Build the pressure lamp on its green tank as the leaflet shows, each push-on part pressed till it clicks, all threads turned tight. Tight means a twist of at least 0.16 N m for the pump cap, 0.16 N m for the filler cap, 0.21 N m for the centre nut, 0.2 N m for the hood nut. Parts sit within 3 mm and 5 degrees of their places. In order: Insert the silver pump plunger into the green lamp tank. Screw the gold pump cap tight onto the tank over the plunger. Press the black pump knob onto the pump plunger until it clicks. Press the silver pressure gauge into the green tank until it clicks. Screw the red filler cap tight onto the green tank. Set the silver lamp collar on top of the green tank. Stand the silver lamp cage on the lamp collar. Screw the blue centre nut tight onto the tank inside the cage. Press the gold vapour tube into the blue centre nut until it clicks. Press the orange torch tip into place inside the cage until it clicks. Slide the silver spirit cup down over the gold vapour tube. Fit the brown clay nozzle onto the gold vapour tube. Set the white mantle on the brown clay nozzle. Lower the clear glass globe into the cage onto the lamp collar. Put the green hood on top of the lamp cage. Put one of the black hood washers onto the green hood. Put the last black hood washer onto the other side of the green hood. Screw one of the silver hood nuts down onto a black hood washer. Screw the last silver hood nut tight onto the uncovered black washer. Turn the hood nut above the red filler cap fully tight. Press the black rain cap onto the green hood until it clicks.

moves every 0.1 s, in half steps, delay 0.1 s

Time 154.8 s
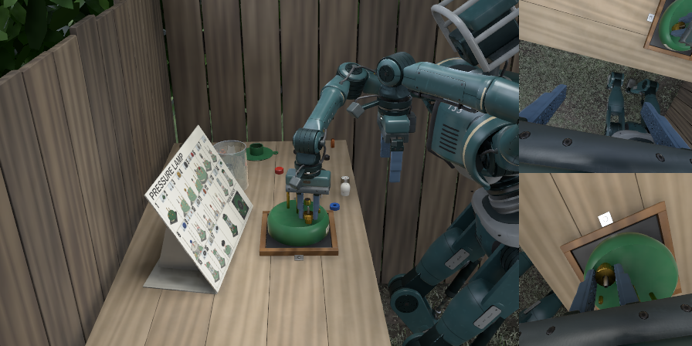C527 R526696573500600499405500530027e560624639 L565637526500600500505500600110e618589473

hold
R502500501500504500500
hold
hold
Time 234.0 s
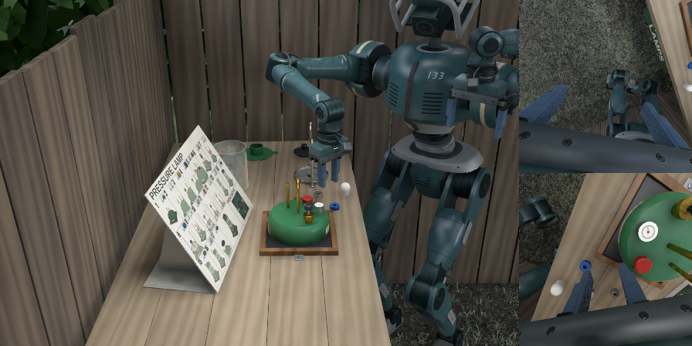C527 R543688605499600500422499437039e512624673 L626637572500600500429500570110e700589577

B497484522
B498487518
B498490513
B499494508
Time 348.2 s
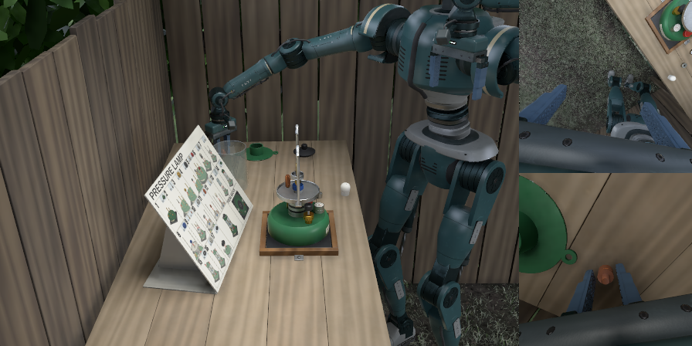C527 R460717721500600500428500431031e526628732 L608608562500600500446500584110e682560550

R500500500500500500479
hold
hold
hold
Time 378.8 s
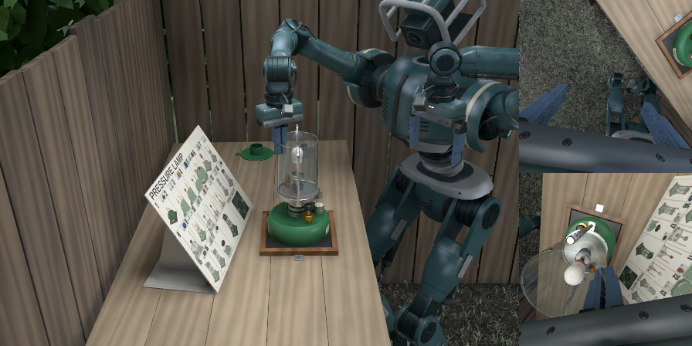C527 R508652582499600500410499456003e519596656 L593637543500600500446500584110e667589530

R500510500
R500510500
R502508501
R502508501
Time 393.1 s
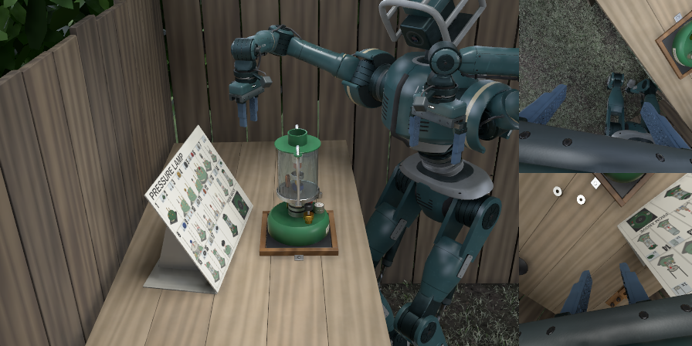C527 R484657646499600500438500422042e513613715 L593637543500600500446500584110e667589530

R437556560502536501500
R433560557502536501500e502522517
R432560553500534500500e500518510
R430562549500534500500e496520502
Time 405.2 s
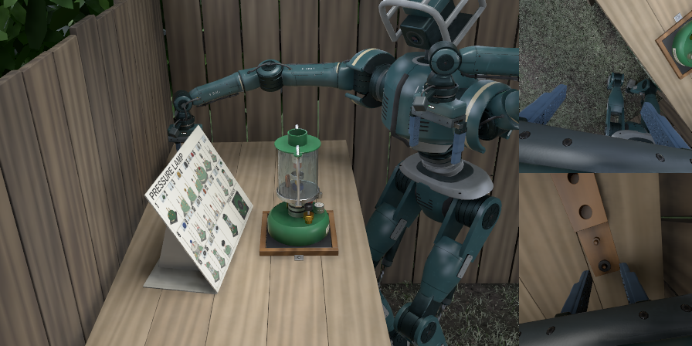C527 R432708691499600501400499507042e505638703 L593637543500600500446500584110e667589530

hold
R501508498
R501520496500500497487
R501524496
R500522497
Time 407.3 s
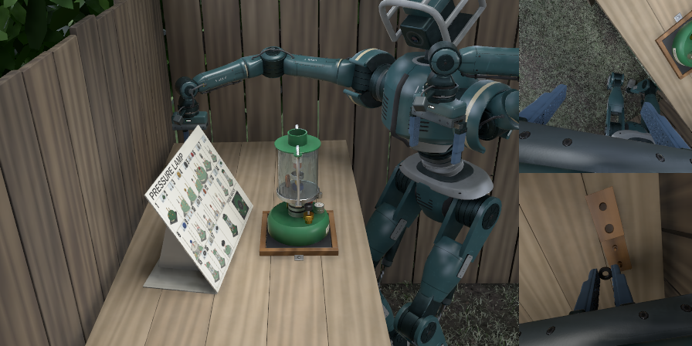C527 R441690678500600501400499507019e508627711 L593637543500600500446500584110e667589530

R553440424e510464507
R553440424e506470499
R553440424e503472492
R554440423e501472486
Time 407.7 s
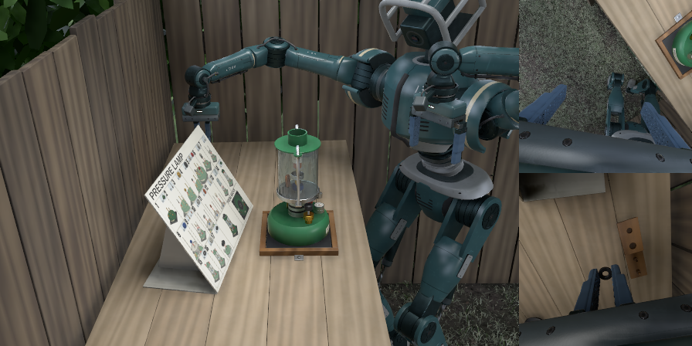C527 R453677662500600501400499507019e510619711 L593637543500600500446500584110e667589530

R552438422e502470481
R553442424e499470474
R554442423e499468469
R555446421e500468464
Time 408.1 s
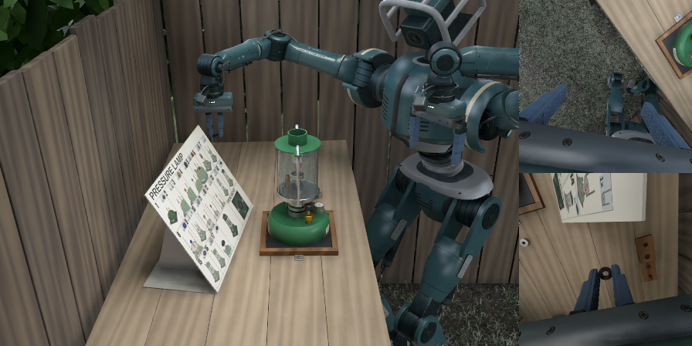C527 R464664646500600501400499507019e510613706 L593637543500600500446500584110e667589530

R554448420e500468457
R555450418e501468453
R558452418e502468448
R558456418e504470445
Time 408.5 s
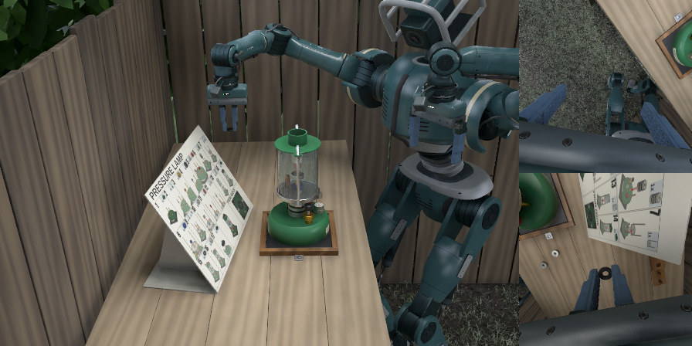C527 R475654631500600501400500507019e510607699 L593637543500600500446500584110e667589530

R556456417e507470442
R557458415
R560462415
R560466415
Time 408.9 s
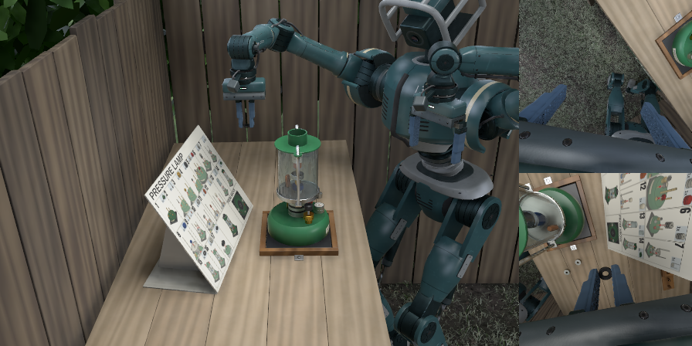C527 R488645613500600501400500507019e511601685 L593637543500600500446500584110e667589530

R560466415
R558468414
R558470414e531478420
R561470413
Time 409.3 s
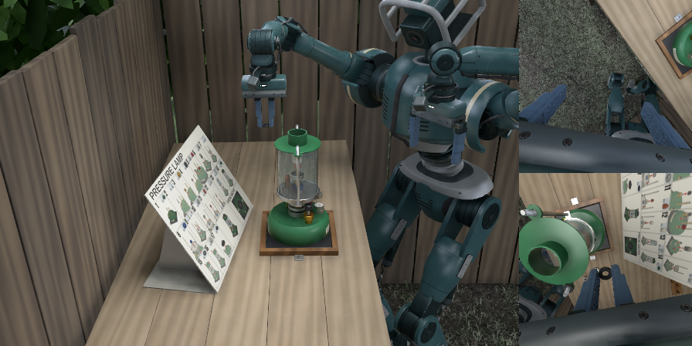C527 R501638594500600501400500507019e515596669 L593637543500600500446500584110e667589530

R560468415
R559472417
R552478422
R538502444
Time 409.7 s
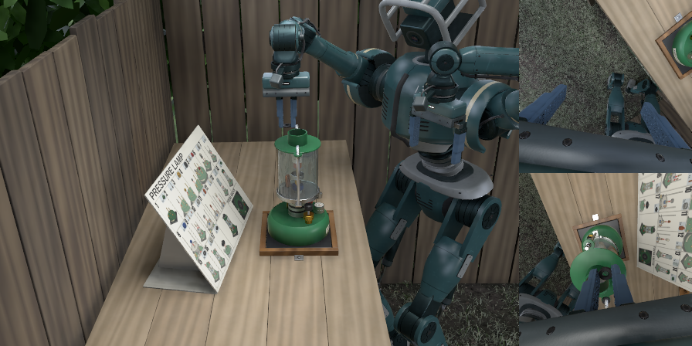C527 R515632576500600501400500507019e524593651 L593637543500600500446500584110e667589530

R521528469
R507542488
R501544498
R500528500
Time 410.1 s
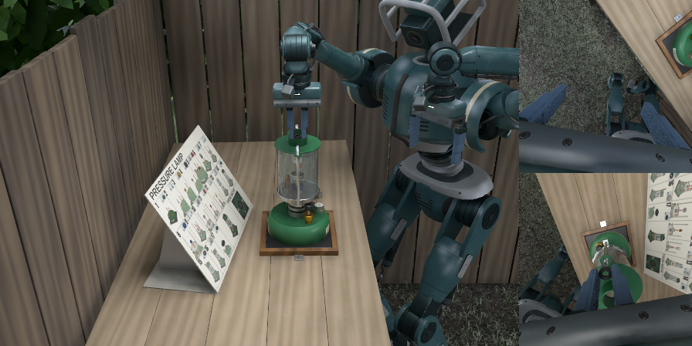C527 R519638570500600500400500507019e527595643 L593637543500600500446500584110e667589530

hold
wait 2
R499500502
hold
R499504502
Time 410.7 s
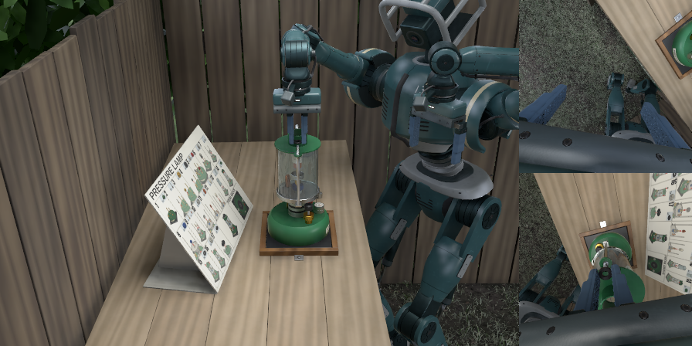C527 R519640570500600500400500507019e526597644 L593637543500600500446500584110e667589530

R500506500
R500510500
R500510500
R500510500
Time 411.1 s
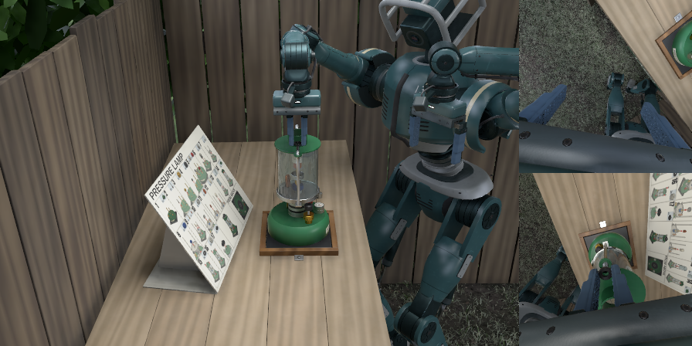C527 R519641570500600500400500507019e525597644 L593637543500600500446500584110e667589530

R500512500
R500512500
R500510500
R500510500
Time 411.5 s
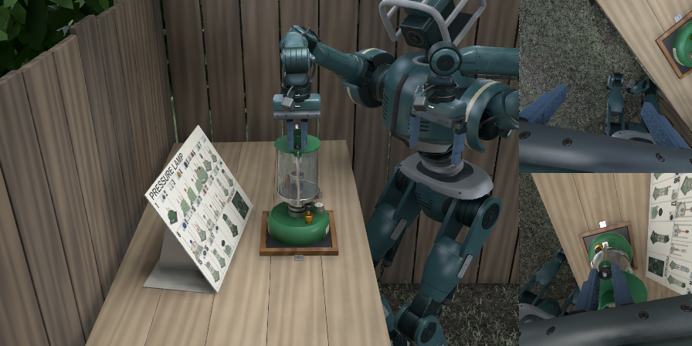C527 R519644570500600500400500507019e524598645 L593637543500600500446500584110e667589530

R500510500
R500510500
R500510500
R500510500
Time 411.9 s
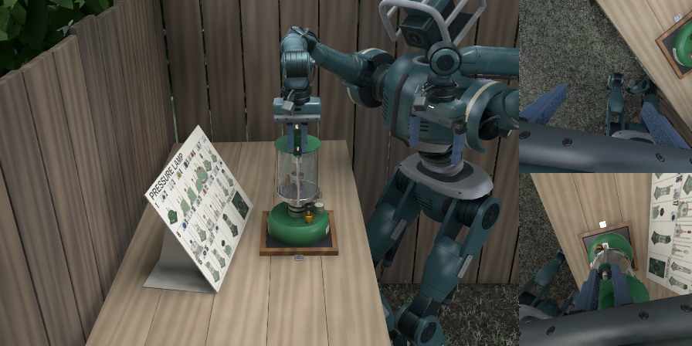C527 R519646570500600500400500507019e524599645 L593637543500600500446500584110e667589530

R498510499
hold
R500502500
hold
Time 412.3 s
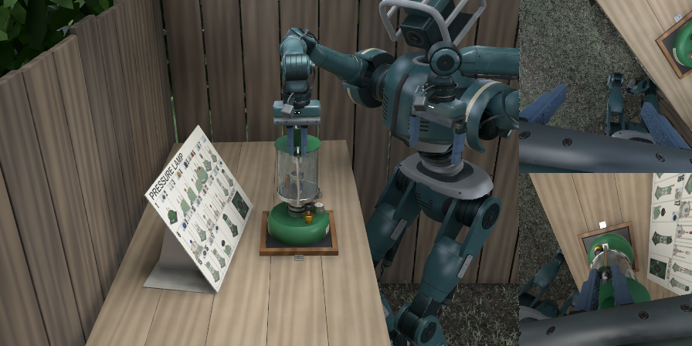C527 R519648570500600500400500507019e523599645 L593637543500600500446500584110e667589530

hold
R500500500500500500510
hold
hold
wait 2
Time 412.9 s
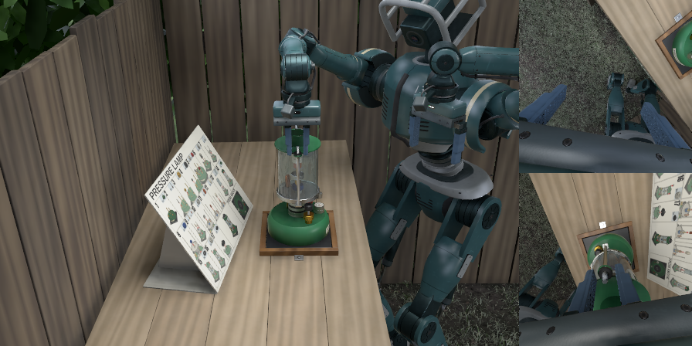C527 R519648570500600500400500507029e523599645 L593637543500600500446500584110e667589530

hold
R500468500
R500438500
R500426500
R500436500
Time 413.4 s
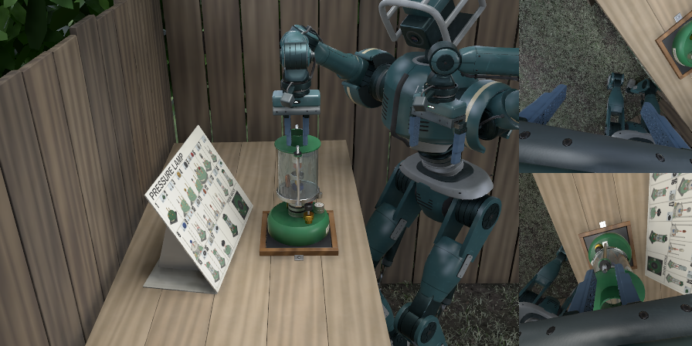C527 R519639570500600500400500507029e525597644 L593637543500600500446500584110e667589530

R500462500
hold
R500500500
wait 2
B500502498
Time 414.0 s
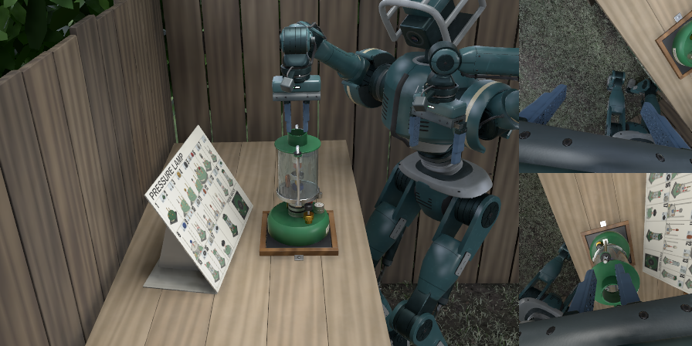C527 R519632570500600500400500507029e528595643 L593637543500600500446500584110e667589530

B501505495
B503509491
B505513487
B506516483
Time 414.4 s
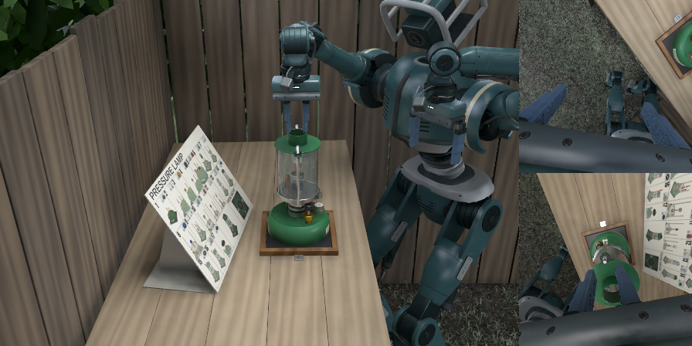C527 R518632570500600500400500509029e529595642 L593637541500600500447500585110e666589528

B507519479
B508523476
B510526473
B511528471
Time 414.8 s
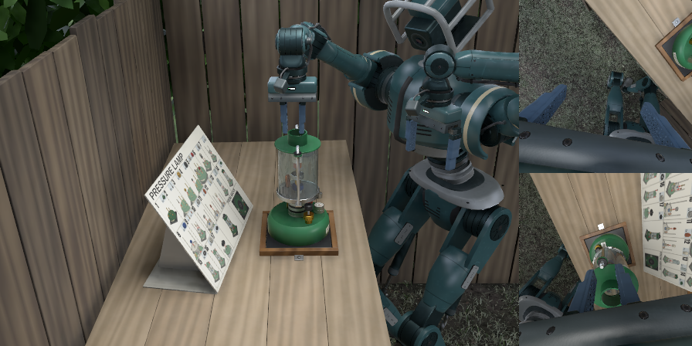C527 R516632568500600500401500515029e531595639 L588637535500600500453500588110e661589517

B512531468
B512533466
B513534464
B513536462
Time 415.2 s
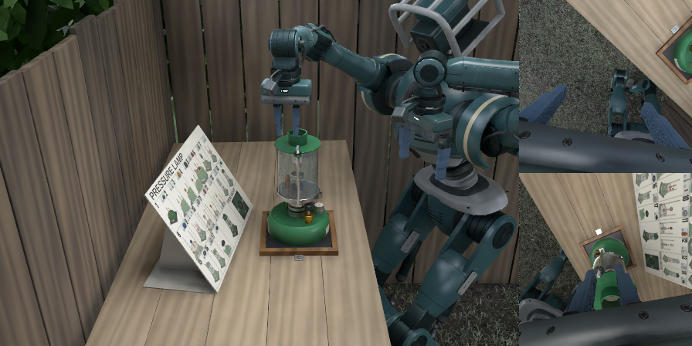C527 R512632564500600500403500524029e534595634 L581637524500600500461500592110e652589500

B514537461
B514537461
B515538460
B515539459
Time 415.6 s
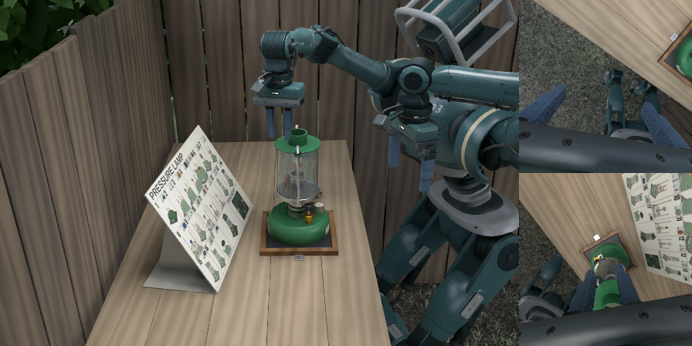C527 R507632561500600500406500535029e537595628 L571637513500600500472500596110e638589481

B515539460
B514537461
B514536462
B513535463
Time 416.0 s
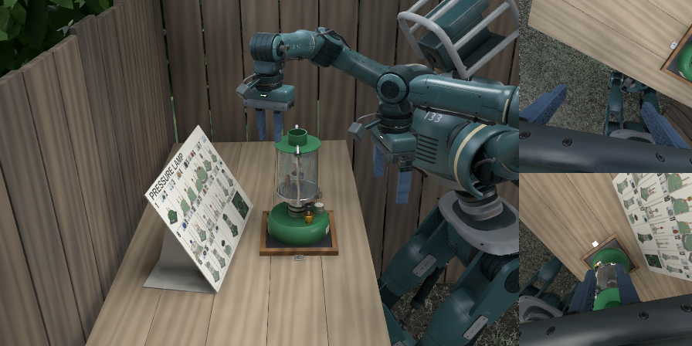C527 R501632557500600500412500547029e539595619 L558637502500600500485500599110e618589459

B513533465
B512531468
B511529470
B509526472
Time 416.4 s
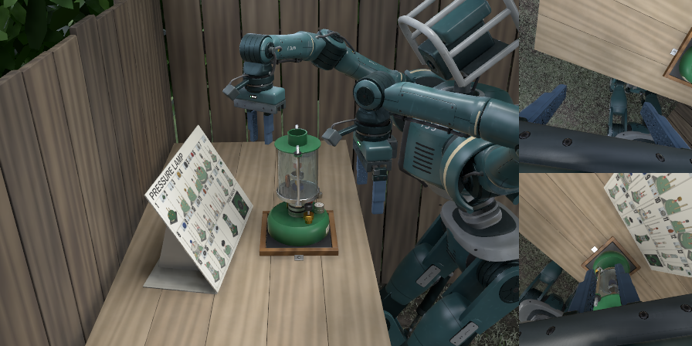C527 R496632556500600500417500555029e540595614 L548637495500600500495500600110e606589448

B508523476
B508521479
B507517482
B505513486
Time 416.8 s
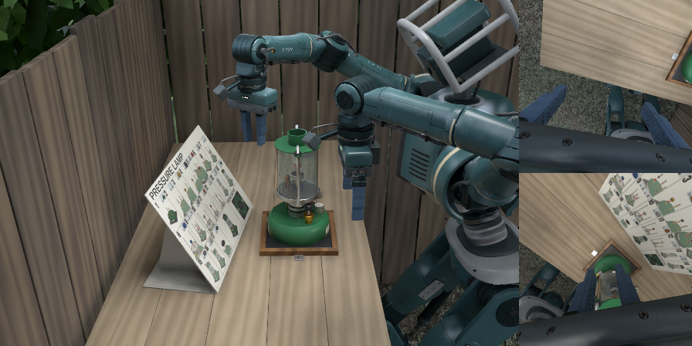C527 R492632555500600500421500561029e541595610 L539637490500600500502500600110e594589439

B503510490
B502507493
hold
hold
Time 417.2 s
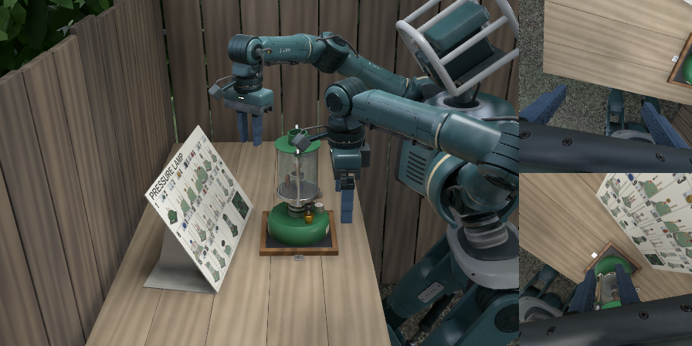C527 R490632554500600500423500564029e541595608 L535637488500600500506500600110e588589435

hold
hold
hold
hold
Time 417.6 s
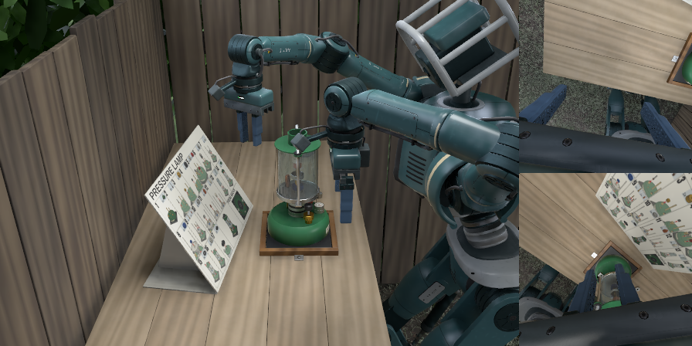C527 R490632554500600500423500564029e541595608 L535637489500600500506500600110e588589435

hold
R508484519500492500500
R516468538500482500518
R525462559500472500500
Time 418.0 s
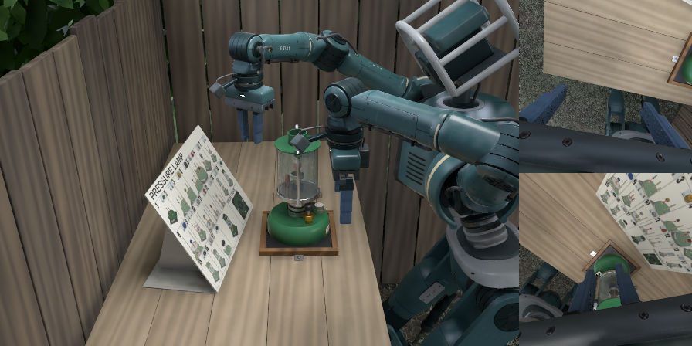C527 R491630557500600500421500561029e541594609 L535638488500600500506500600110e588589435

R529466570500468500500
R530468576500466500500
R532468577500464500500
R533472576500464500500e531488569
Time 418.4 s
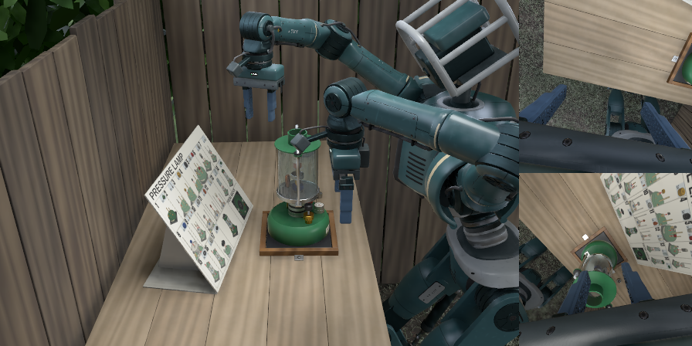C527 R497623572500600500408499540047e545591624 L535637488500600500506500600110e588589435

R533478576501464498500e539484565
R531490574501464498500e540488566
R530502576500464500500e543492568
R532518577500466500500e541508572
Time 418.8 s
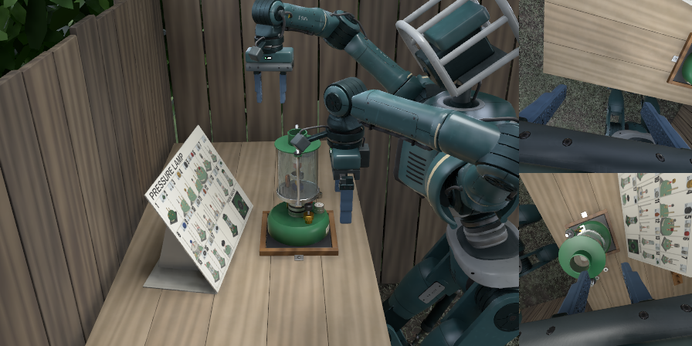C527 R504619588499600501401499514047e552588639 L535637488500600500506500600110e588589435

R533532576501466498500e536524575
R530550573501466498500e531538574
R530564573500466500500e533546576
R531572571500466500500e535552572
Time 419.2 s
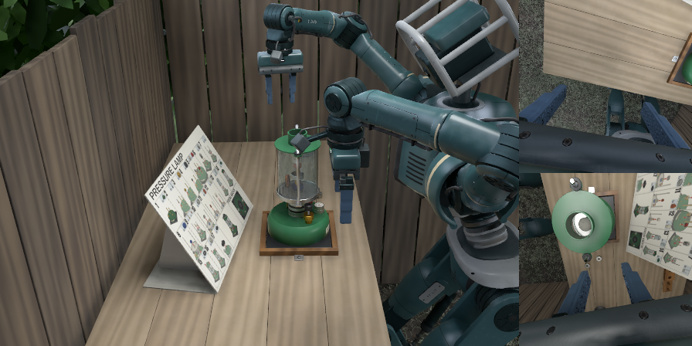C527 R510627605499600501401499488047e560592655 L535638488500600500506500600110e588589435

R529572567500468500500e536552565
R527576566501470498500e539554560
R527578566501470498500e543556556
R525582559500472500500e542554547
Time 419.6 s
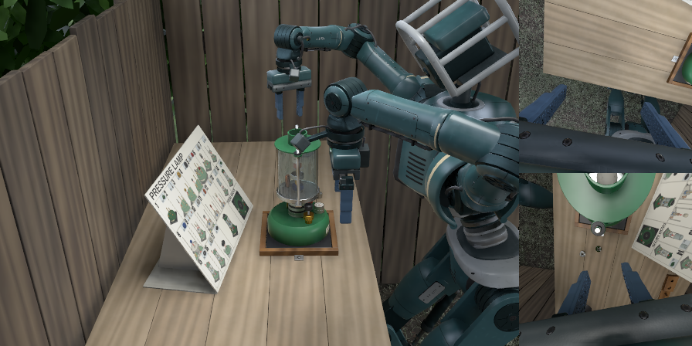C527 R517646622499600501408500462047e571607673 L535637488500600500506500600110e588589435

R521588551500476500500
R515596539500482500500
R512600527500488500500
R506602515500494500500
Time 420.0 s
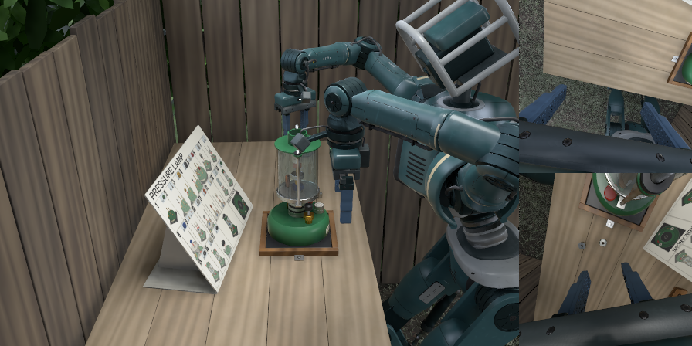C527 R521663630499600501414499449047e577616679 L535637488500600500506500600110e588589435

R502604507
R502606501500498500500
R500604500
R500604500500500500500
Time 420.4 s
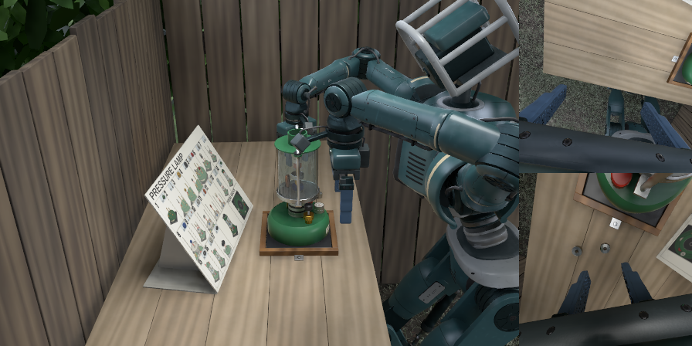C527 R521686632499600500415500447047e578624682 L535637488500600500506500600110e588589435

R500600500
R500588500e484518495
R500568500
R500538500
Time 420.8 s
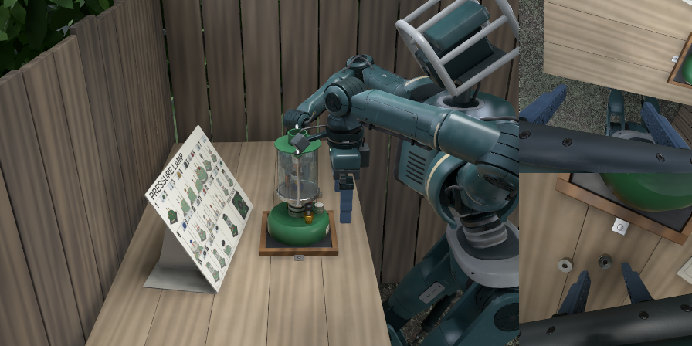C527 R521708631500600500415500447047e574631681 L535637488500600500506500600110e588588435

hold
R500500500
hold
R500502500
R500516500
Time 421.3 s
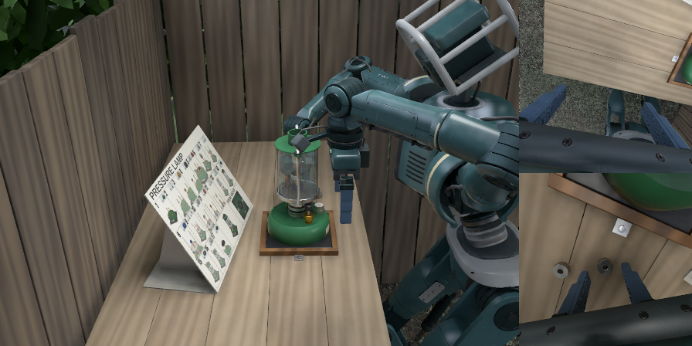C527 R521710631499600500415499447047e574631681 L535637488500600500506500600110e588589435

R502528501500500500487
R502530501
R500522500
R500512500
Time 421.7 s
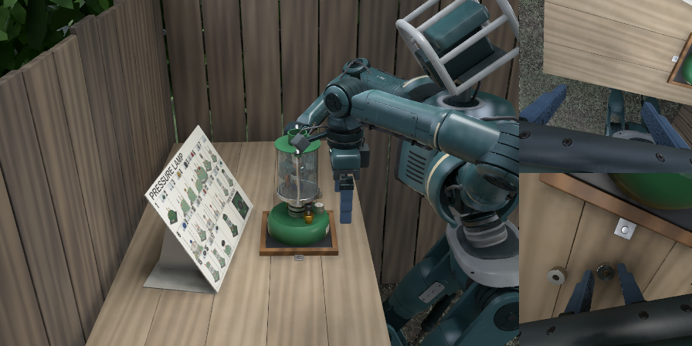C527 R522716632499600500415499447034e573633680 L535637488500600500506500600110e588588435

hold
hold
R500500500500500500479
hold
hold
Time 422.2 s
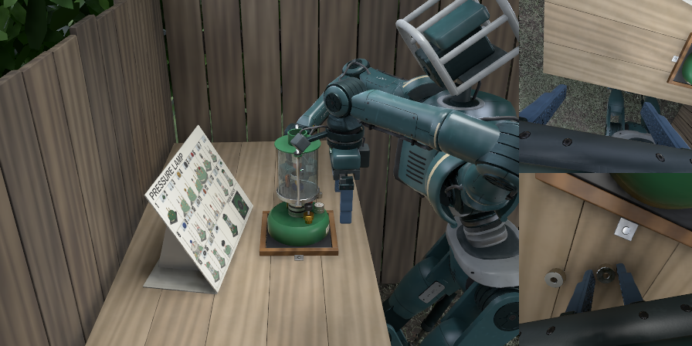C527 R522716632499600500415499447029e573633680 L535637488500600500506500600110e588588435

hold
hold
hold
R500466500
R500432500
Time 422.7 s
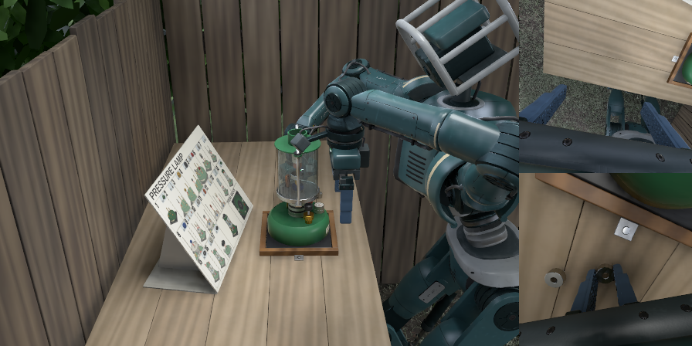C527 R522716632500600500415500447025e573633680 L535637488500600500506500600110e588588435

R500406500
R500396500
R500390500e514464501
R500392500
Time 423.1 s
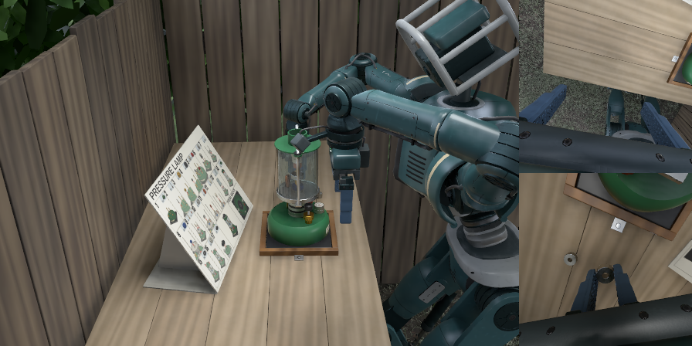C527 R521695632499600500415499447025e577629682 L535637488500600500506500600110e588588435

R498390499
R500390500
R500392500
R498392496500498500500
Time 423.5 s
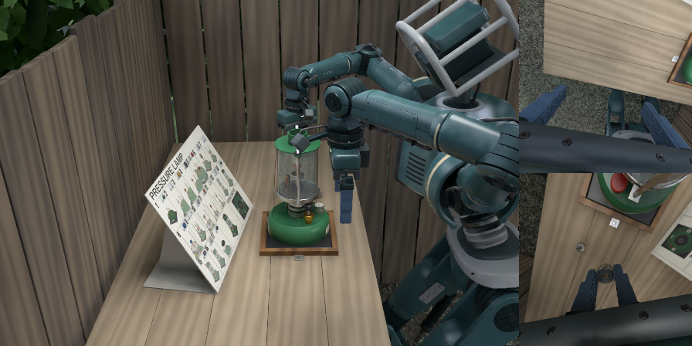C527 R521668632499600500415499447025e579620681 L535637488500600500506500600110e588589435

R498394483500492500500e485456483
R497400470501484498500e477452477
R497408455500476500500e469450469
R495420441500468500500e464450462
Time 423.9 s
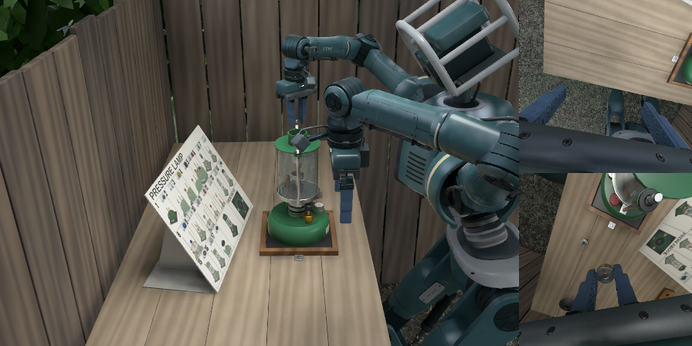C527 R521648627499600501420500440025e576613678 L535637488500600500506500600110e588589435

R495432434500464500500
R495444434500464500500
R495452434500464500500
R496462436500466500500
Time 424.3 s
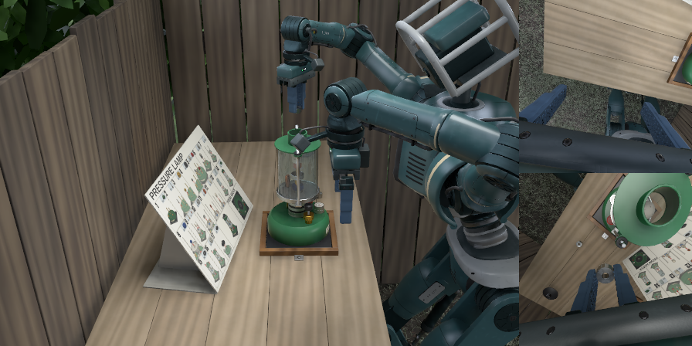C527 R520634613499600501438500421025e568604669 L535637488500600500506500600110e588589435

R496488452500474500500
R497518470500484500500
R500538487
R500542497
